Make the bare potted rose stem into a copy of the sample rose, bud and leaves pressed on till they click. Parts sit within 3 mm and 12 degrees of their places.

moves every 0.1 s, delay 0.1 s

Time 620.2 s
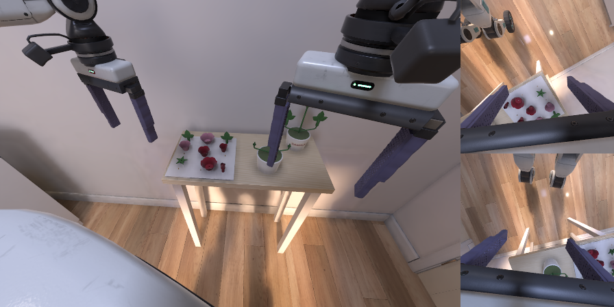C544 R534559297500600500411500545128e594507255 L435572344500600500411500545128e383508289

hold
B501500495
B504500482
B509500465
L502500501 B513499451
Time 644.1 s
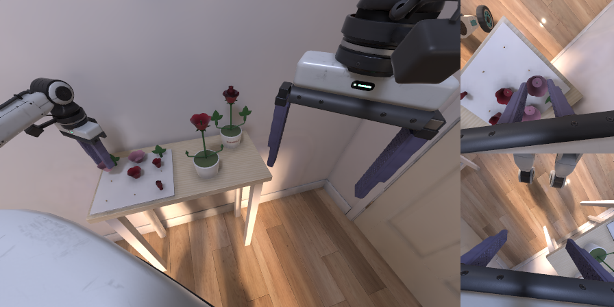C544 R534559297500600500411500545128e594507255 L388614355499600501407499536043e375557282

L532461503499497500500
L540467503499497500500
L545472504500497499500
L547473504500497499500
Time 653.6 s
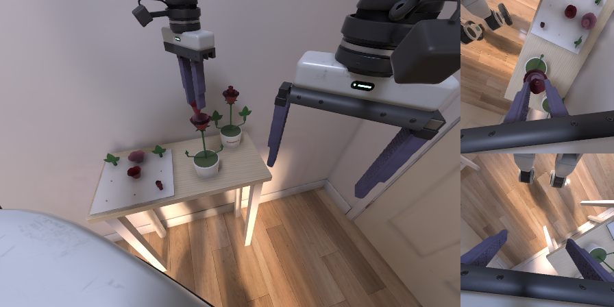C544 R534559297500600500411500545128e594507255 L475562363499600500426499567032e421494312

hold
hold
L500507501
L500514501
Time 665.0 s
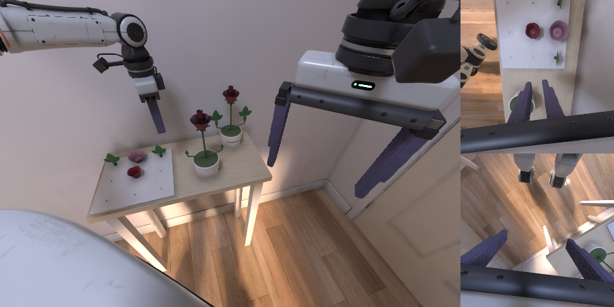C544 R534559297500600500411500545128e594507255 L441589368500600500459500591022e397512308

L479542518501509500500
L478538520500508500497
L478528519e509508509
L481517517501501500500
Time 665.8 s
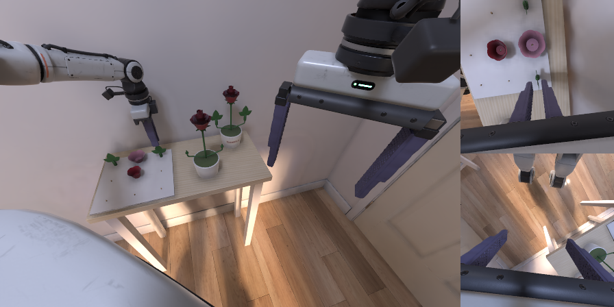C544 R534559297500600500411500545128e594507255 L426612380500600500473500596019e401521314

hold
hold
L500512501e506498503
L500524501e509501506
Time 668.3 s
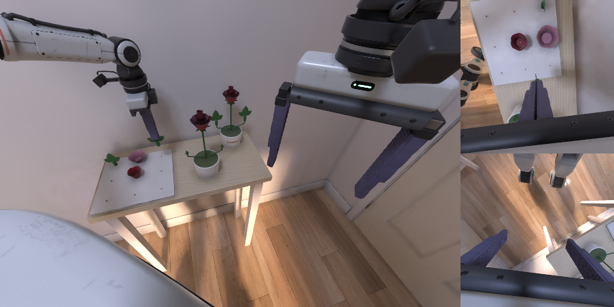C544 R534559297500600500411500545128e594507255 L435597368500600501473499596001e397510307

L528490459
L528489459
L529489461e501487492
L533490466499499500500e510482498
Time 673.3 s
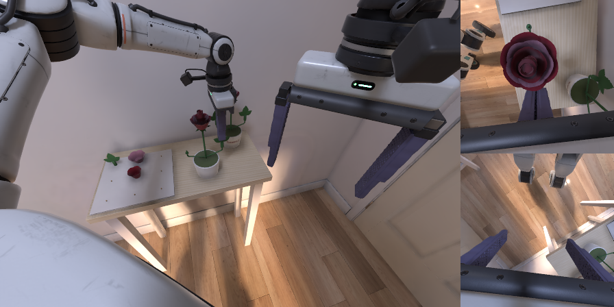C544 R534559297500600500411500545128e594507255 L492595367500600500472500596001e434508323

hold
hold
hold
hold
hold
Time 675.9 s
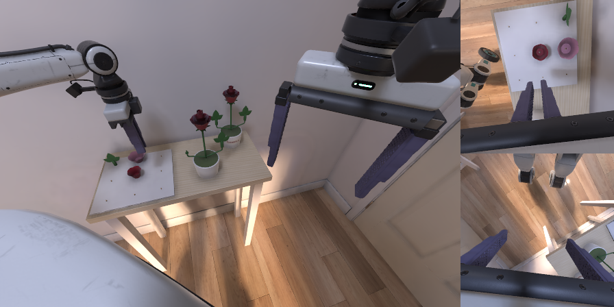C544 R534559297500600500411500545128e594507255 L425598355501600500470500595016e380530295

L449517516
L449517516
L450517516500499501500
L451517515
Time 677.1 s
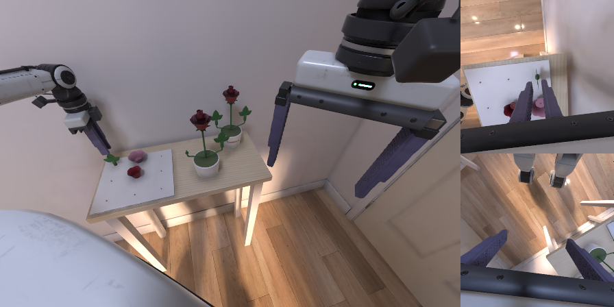C544 R534559297500600500411500545128e594507255 L384612368500600500469500595019e379533294

L500523500
L500524500
L500518500
L500509500
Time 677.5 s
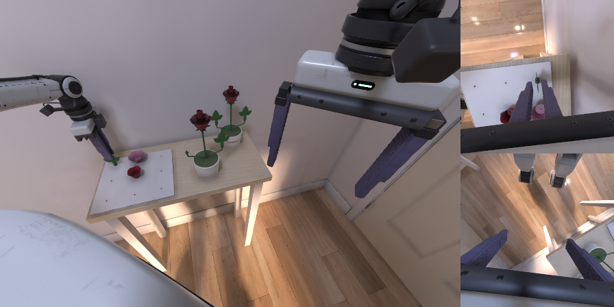C544 R534559297500600500411500545128e594507255 L384620368499600500469500595019e380532296

hold
hold
L500500500500500500481
L500500500
hold
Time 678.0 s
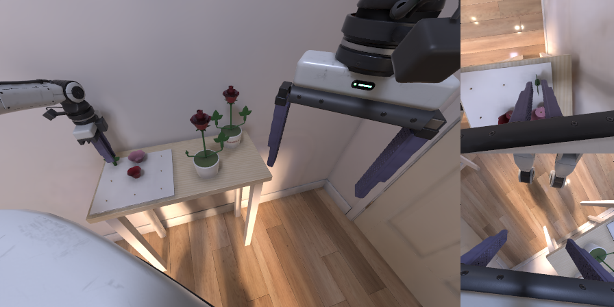C544 R534559297500600500411500545128e594507255 L384622368500600500469500595019e381532297

hold
hold
hold
L500488500
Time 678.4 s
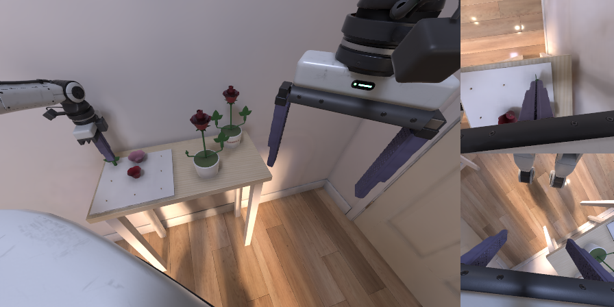C544 R534559297500600500411500545128e594507255 L384623368499600500469500595001e381532297

L500474500
L502463500
L505458499500500500500
L518462496
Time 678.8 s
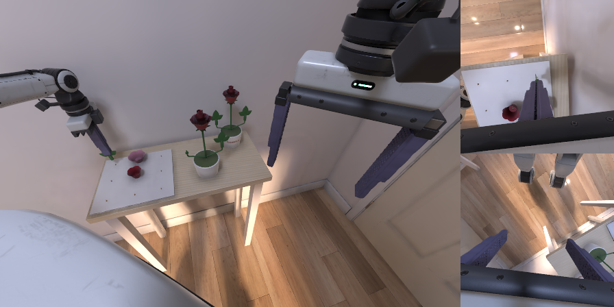C544 R534559297500600500411500545128e594507255 L385612368500600500469500595001e379533294

L532471493
L542481491e500499501
L547488491499501500500e503495504
L547493490e506486507
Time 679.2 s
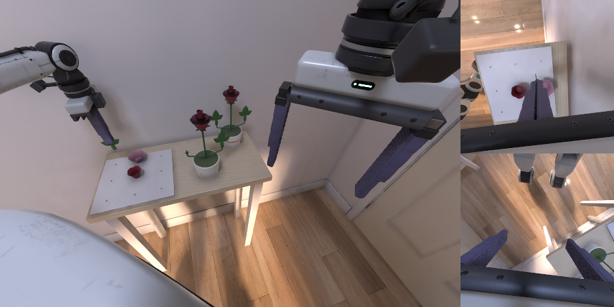C544 R534559297500600500411500545128e594507255 L394600367499600501469499595001e378533293

L548492491
L549491491500501499500
L549492491
L548492491
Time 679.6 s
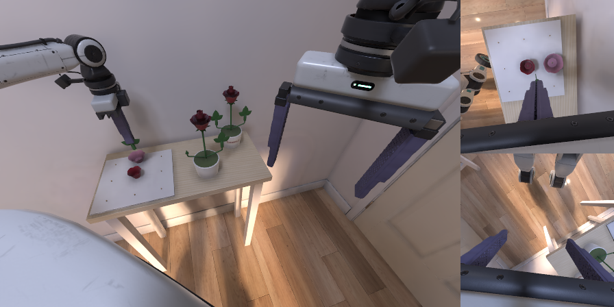C544 R534559297500600500411500545128e594507255 L418595362499600501471499596001e382526297

L548491491
L549491491500501499500
L549492492
L548493495
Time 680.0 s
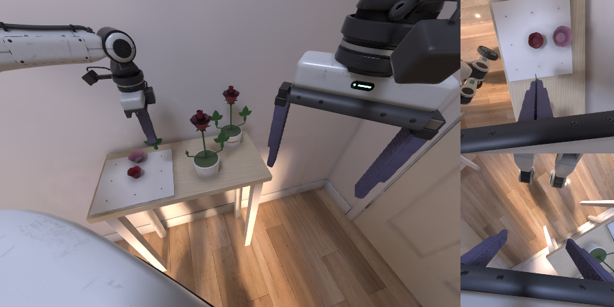C544 R534559297500600500411500545128e594507255 L440591358499600501471499596001e390515303

L546495499
L537500502
L525505504
L512504504
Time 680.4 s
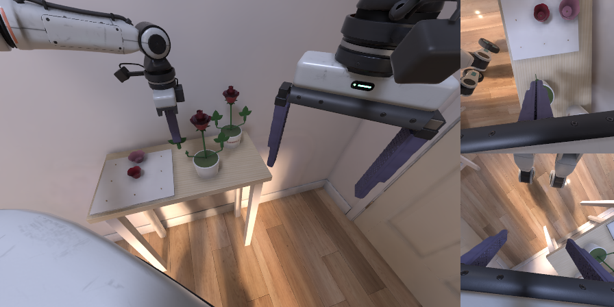C544 R534559297500600500411500545128e594507255 L459590357499600501472499596001e403506310

L503502502500501499500
L500500501
hold
hold
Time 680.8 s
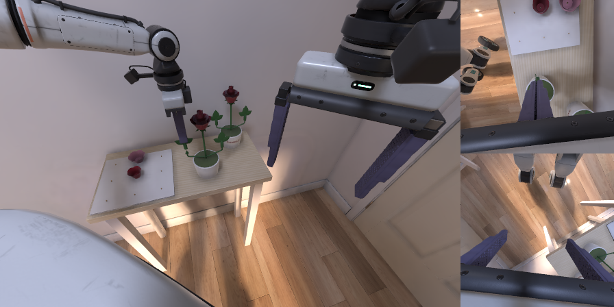C544 R534559297500600500411500545128e594507255 L462591358499600500472499596001e406506312

hold
L500503500
L499506500
L499507500
L500507500
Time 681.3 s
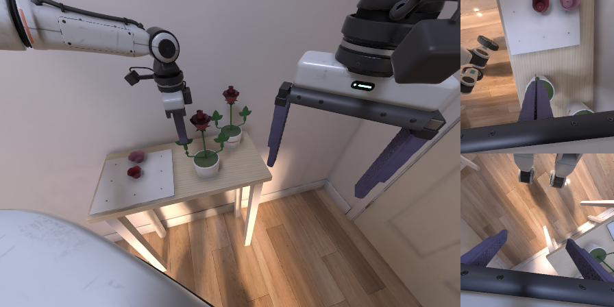C544 R534559297500600500411500545128e594507255 L462592358500600501472499596001e406507312

L500507500
L500508500
L500508500
L500508500
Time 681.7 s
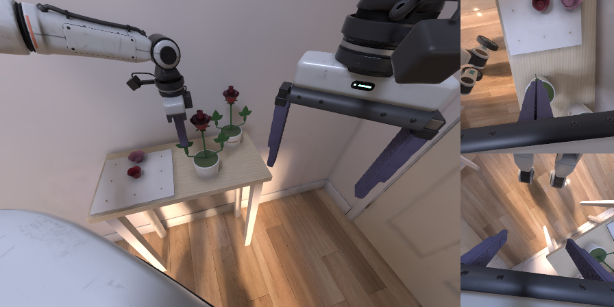C544 R534559297500600500411500545128e594507255 L462595358500600500472499596001e406508312

L500510500
L501512500
L500513500
L500512500
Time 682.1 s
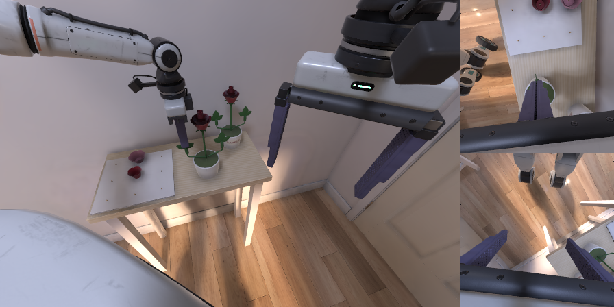C543 R534559297500600500411500545128e594507255 L462596359499600501472499596001e407508313

hold
hold
L500505500
L499499500
L499498500
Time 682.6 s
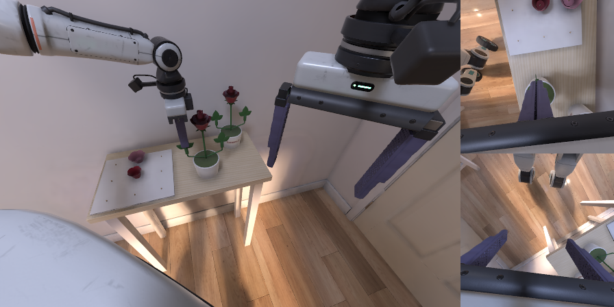C544 R534559297500600500411500545128e594507255 L462596359499600501472499596001e407508313

hold
L500497500
hold
L500497500500500499515
hold
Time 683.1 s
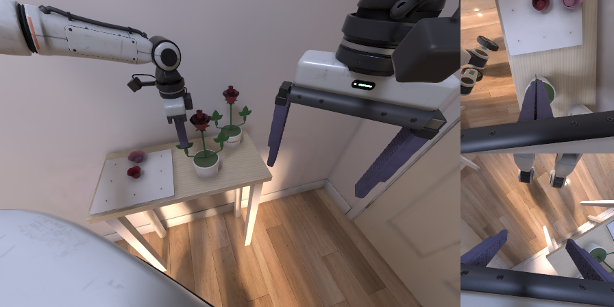C544 R534559297500600500411500545128e594507254 L462596358499600500472500596001e406508312

hold
hold
hold
hold
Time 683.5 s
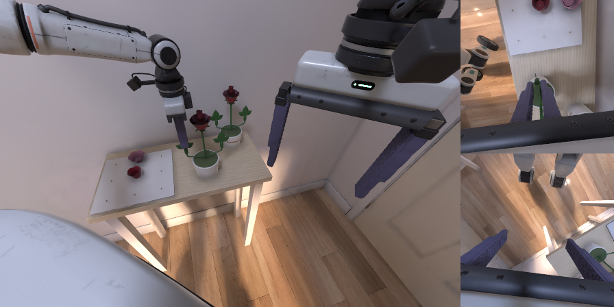C544 R534559297500600500411500545128e594507255 L462595359500600500472500596016e406508312

L500500500
L500494500
L500486500
L500480500
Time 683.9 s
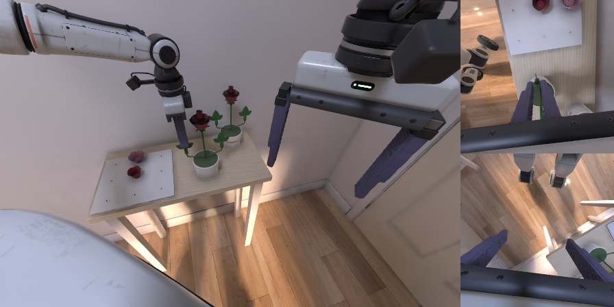C544 R534559297500600500411500545128e594507255 L462594358500600500472500596016e406507312

L498478499500500500509
L484479495
L468481491500500501518e471509483
L461482489
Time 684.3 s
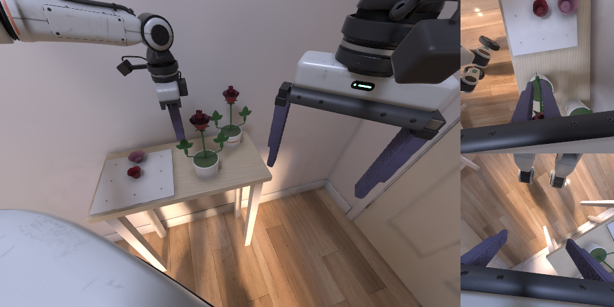C544 R534559297500600500411500545128e594507255 L459585358500600500472500596019e402505309

L463484489499500500506
L470487491
L477490493
L487495496
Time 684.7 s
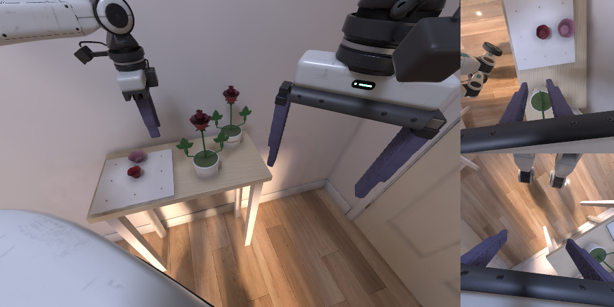C544 R534559297500600500411500545128e594507255 L444577353501600500472500596040e389512300

hold
hold
L500500500
hold
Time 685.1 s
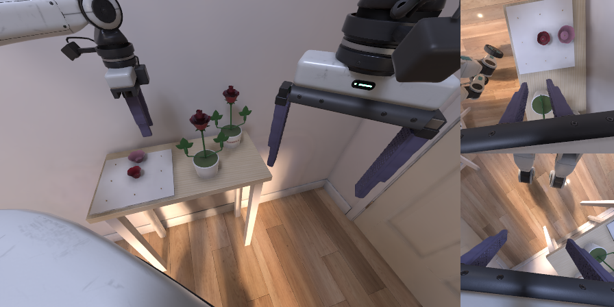C544 R534559297500600500411500545128e594507255 L440576352500600500472500596040e387513299

hold
hold
hold
hold
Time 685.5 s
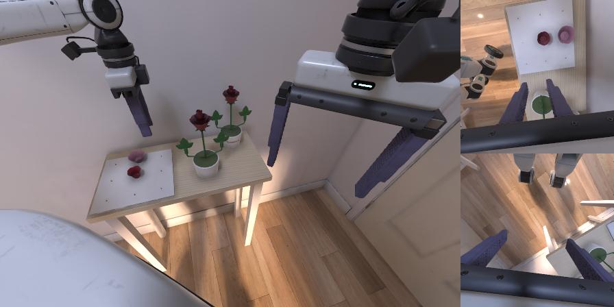C544 R534559297500600500411500545128e594507255 L440576352500600500472500596040e387513299

hold
hold
hold
hold
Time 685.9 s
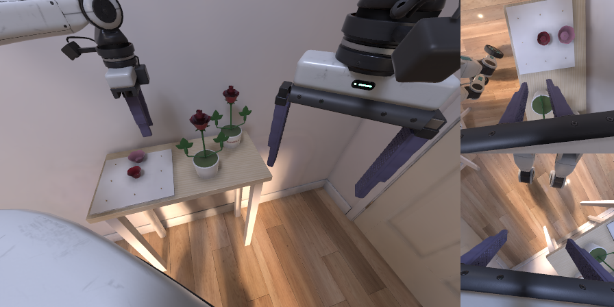C544 R534559297500600500411500545128e594507255 L440576352500600500472500596040e387513299

done
